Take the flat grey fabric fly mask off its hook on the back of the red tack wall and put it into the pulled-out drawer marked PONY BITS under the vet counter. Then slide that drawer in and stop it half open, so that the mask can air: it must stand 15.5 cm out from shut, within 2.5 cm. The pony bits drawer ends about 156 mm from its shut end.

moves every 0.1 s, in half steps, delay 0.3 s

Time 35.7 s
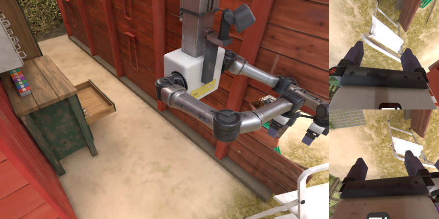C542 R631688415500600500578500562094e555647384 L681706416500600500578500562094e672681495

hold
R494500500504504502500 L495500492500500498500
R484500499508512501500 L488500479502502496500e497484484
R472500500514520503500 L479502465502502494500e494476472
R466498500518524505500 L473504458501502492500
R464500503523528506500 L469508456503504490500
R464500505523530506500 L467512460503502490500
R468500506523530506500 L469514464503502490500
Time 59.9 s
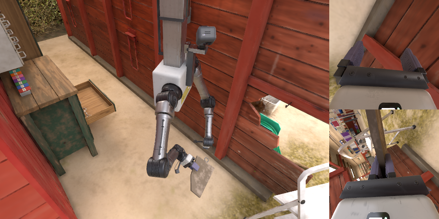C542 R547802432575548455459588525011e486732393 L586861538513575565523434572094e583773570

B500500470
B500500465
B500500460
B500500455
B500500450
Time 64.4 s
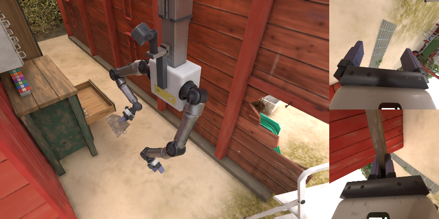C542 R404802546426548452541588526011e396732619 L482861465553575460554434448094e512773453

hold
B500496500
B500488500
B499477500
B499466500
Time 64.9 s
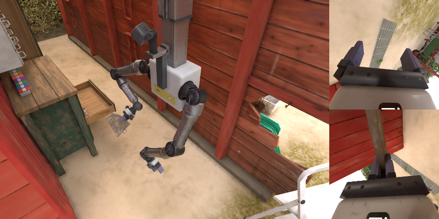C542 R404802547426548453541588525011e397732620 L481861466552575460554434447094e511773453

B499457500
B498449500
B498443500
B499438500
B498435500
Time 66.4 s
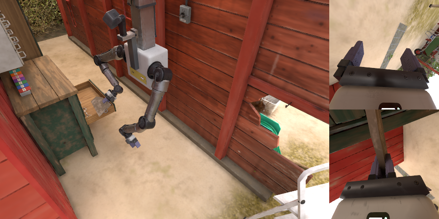C542 R353802610426548453541588525011e346732682 L430861529552575460554434447094e460773516

hold
hold
hold
hold
hold
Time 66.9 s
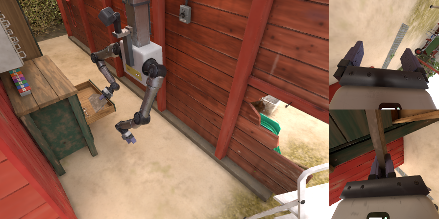C542 R345802619426548453541588525011e338732691 L422861538552575460554434447094e452773525

hold
hold
hold
hold
hold
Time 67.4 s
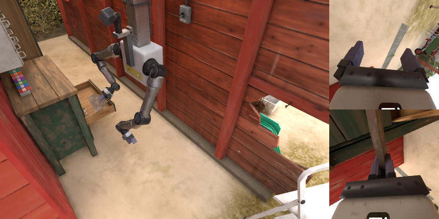C542 R345802619426548453541588525011e338732691 L423861537552575460554434447094e453773525

R485506520501498497500
R470514540503496497500
R453520561504494494500
R444524574505492491500
R438526579507492490500
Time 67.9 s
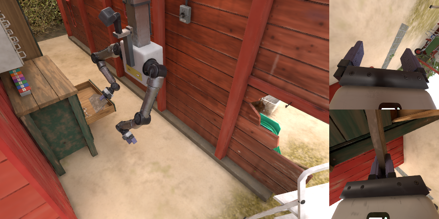C542 R345803620427549453541587526011e338730692 L423861537552575460554434447094e452773525

R439526579507492490500
R439526579507492490500
R440526580507492490500
R442526580507492490500
R441528578506492493500
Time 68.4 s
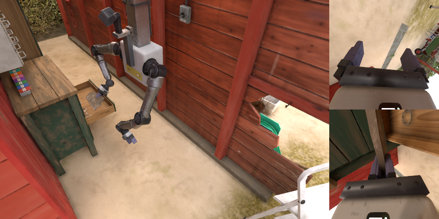C542 R330810639434556450546583533011e339716702 L423861537552575460554434447094e453773525

R440540570504494494500
R442550560e492522484
R452550544502500499500
R463540530
R482524517
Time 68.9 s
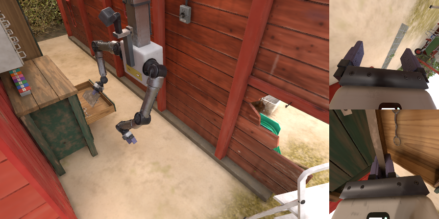C542 R314818660443564448549577540011e340710706 L423861537552575460554434447094e453773525

hold
hold
hold
hold
hold
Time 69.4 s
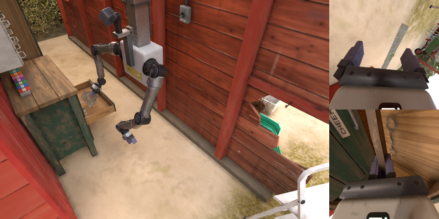C542 R306827667443564449550576541011e339716702 L423861537552575460554434447094e452772525

R497518497
R494540496
R494556492501500497500
R492560493
R492556493502500499500
R493548494502500499500
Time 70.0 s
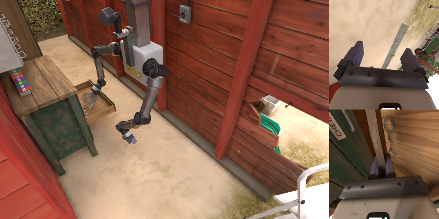C542 R305832666443564449550576541011e339720700 L423861537552575460554434447094e452772525

R494538496
R494526496500500500540
R497514497500500500540
R498504501500500500540
R500500500500500500540
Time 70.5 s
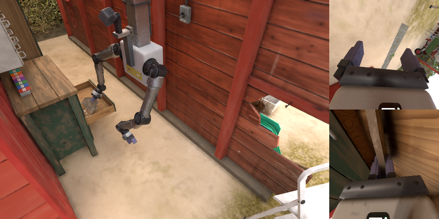C542 R303845664444566449551575542011e340733692 L423861537552575460554434447094e452772525

R500500500500500500540
R500500500500500500540
R500500500500500500540
R500500500500500500540
R500500500500500500535
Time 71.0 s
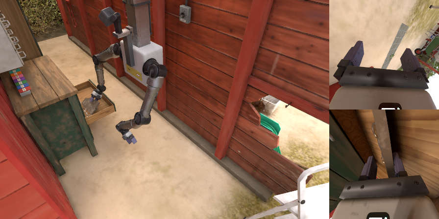C542 R303846664444566449551575542046e341735691 L423861537552575460554434447094e452772525

hold
hold
hold
hold
hold
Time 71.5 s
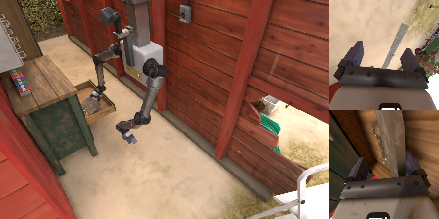C542 R303846664444566449551575542091e341735691 L423861537552575460554434447094e452772525

R507504506507500492500
R515510513515500484500
R520516519519500478500e487482500
R523518522521500475500
R523512520521500475500
R521498517519500478495
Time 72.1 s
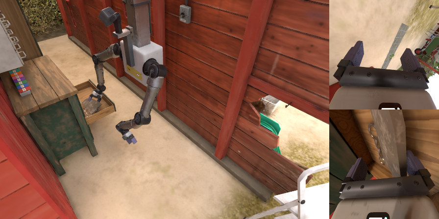C542 R304848666448571453555570545094e340734692 L423861537552575460554434447094e452772525

R515464513511500486500
R509428511505500496486
R514414516500500500500
R523420522495500504466
R546446538492502510500
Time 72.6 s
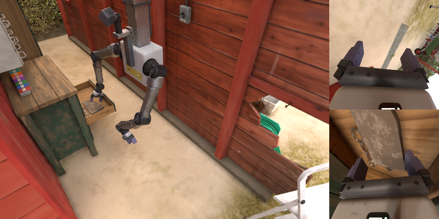C542 R310847670463587466567550555094e337726694 L423861537552575460554434447094e453773524

R566476553488502517463
R578490563487502519500
R577494566487502519462e515518509
R570506565488500517500e513536499
R560524558491500513469e513556490
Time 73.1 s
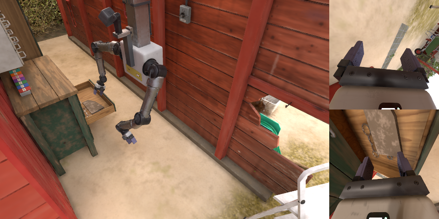C542 R319830679457582463564557552056e340711706 L423861537552575460554434447094e453773524

R548554553495500509500
R535578543499500503480
R522584528
R509580514500502500500
R496566502
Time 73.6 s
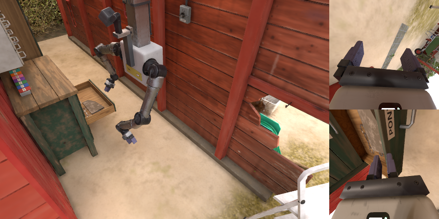C542 R336835696447572456555569546011e344723705 L423861537552575460554434447094e452773525

R491550495
R494528496
R497510499
hold
hold
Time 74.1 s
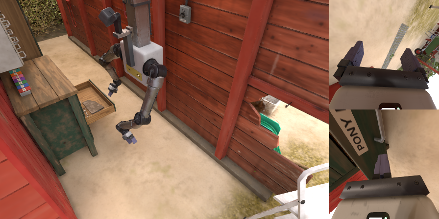C542 R339854699446572455556570545000e353743698 L423861537552575460554434447094e453773525

R493500494
R485500487
R476500480
R469500477
R469500475
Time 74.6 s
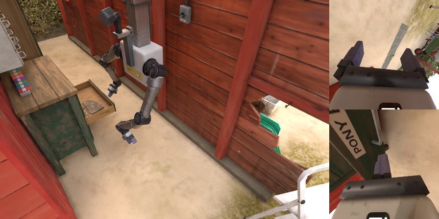C542 R338855699446572456556569546000e353744697 L423861537552575460554434447094e453773525

R468500473
R463500468e481494482
R449500457
R435500444
R428500441
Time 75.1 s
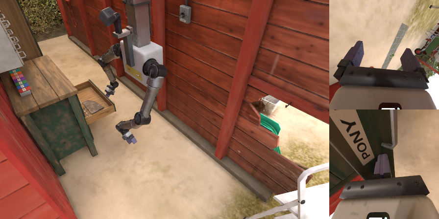C542 R331855693447572456556569546000e350742696 L423861537552575460554434447094e452773525

R432500443
R439500449
R442500450
R439500449
R437500445
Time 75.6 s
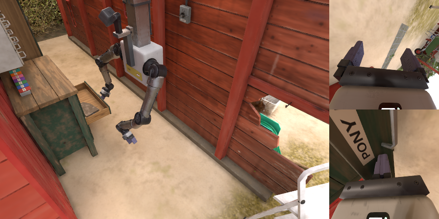C542 R319855683447573456556569546000e345741691 L423861537552575460554434447094e452772525

R437500445
R445500453
R456500463
R469500470e490506478
R473500475
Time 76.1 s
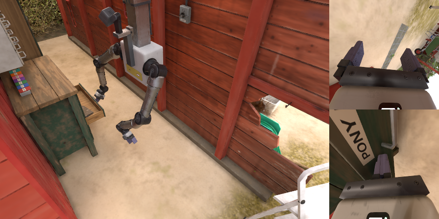C542 R306855673447573456556569546000e341741686 L423861538552575460554434447094e452772525

hold
hold
hold
hold
R502500499
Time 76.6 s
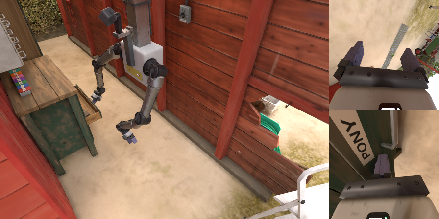C542 R301855668447573456556569546000e340742683 L424861538552575460554434447094e452773525

R519498513
R541496532
R556492545500500500516
R559484543
R552472531500500500538
R543462517
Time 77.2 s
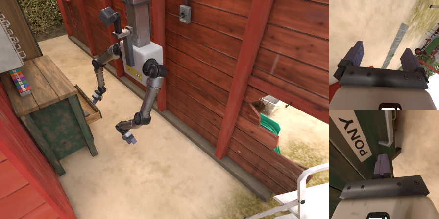C542 R304855670446572456556570545000e341741685 L423860536552575460554434447094e453773525

R542456514500500500540
R542454516500500500540
R545456517500498500540
R544456515500498500540
R542456514500500500540e499462522
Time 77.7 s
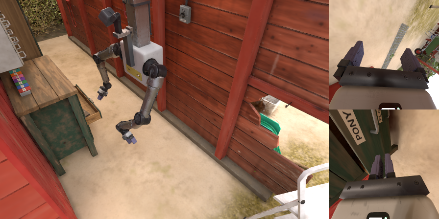C542 R318847678446572456556569546014e341732695 L423861537552575460554434447094e453773525

R534464511498500501540
R526474508498500501540
R516486506500500500535
hold
hold
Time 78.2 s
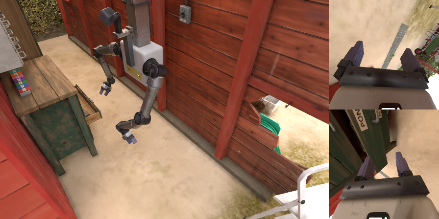C542 R329835682446572456555570546059e341721702 L423861537552575460554434447094e452772525

hold
hold
hold
hold
hold
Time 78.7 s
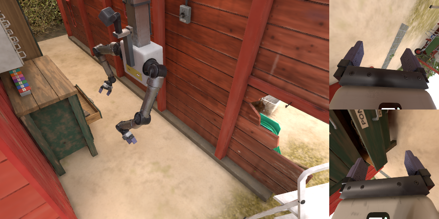C542 R331833683446572456555570546094e342720704 L423861537552575460554434447094e452772525

hold
hold
hold
hold
hold
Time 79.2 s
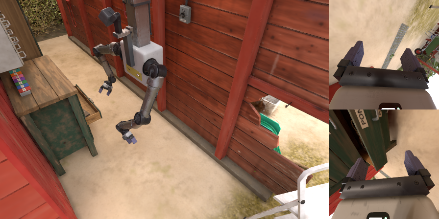C542 R331833683446572456555570546094e342720703 L423861537552575460554434447094e452772525

hold
hold
hold
hold
hold
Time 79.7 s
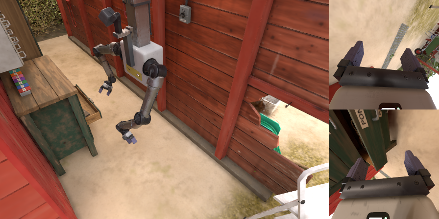C542 R331833683446572456555570546094e342720703 L423861537552575460554434447094e452772525

done
